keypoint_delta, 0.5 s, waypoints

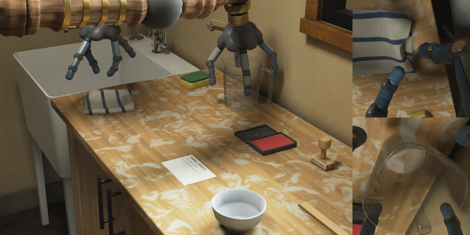R 199 636 1684, 12 98 13, 99 -12 4, 164, tips 0 -92 179, 92 0 179, 0 92 179, -92 0 179. L -240 649 1785, 2 100 -5, -80 5 60, 37, tips 0 28 179, 146 0 157, 0 -29 179, -145 0 157. Camera 1635, 0 42 91, 100 1 0

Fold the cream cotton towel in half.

R500500500496501500504499500t500500500i500500500m500500500r500500500 L499517486527502513478498475t500500500i500500500m500500500r500500500
